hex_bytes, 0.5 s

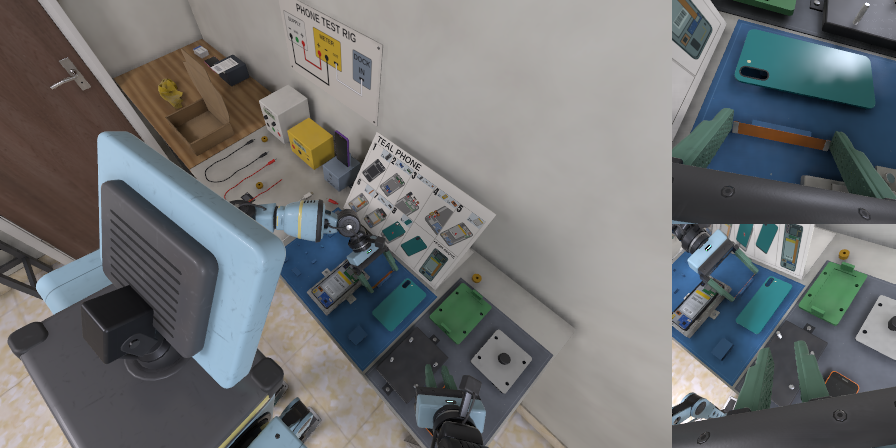R 171 736 90, 6 71 70, 100 0 -9, 22. L 93 927 382, 48 69 -55, -75 0 -66, 97. Base. Camera 945, -5 85 53, 100 5 0

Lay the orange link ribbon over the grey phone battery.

800800800800800800CBB83C81E7BC80E7E180E257800800800
